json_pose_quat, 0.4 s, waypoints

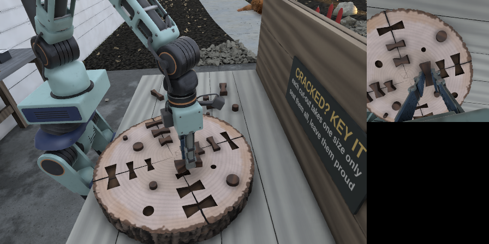R 453 -279 128, 0 1 -100, 37 -93 -1, 22. Base. Camera 501 -721 574, -9 80 -59, 100 5 -8
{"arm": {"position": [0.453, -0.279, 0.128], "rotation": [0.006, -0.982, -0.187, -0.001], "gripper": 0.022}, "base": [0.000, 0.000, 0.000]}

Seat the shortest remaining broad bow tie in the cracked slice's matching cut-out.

{"arm": {"position": [0.455, -0.331, 0.112], "rotation": [0.000, -0.977, -0.212, -0.001], "gripper": 0.000}}
